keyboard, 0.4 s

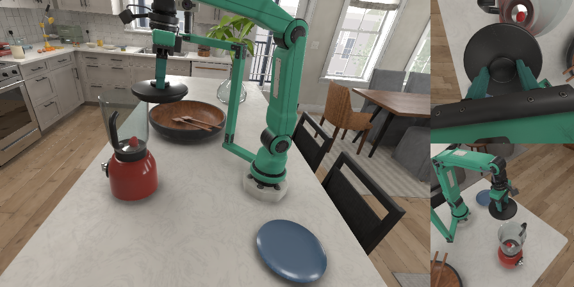R -132 161 582, -10 99 -3, -26 0 97, 51. Camera 585, 4 50 86, 100 -9 0

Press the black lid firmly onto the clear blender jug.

> a77 f4 w34 e6 j1 x13
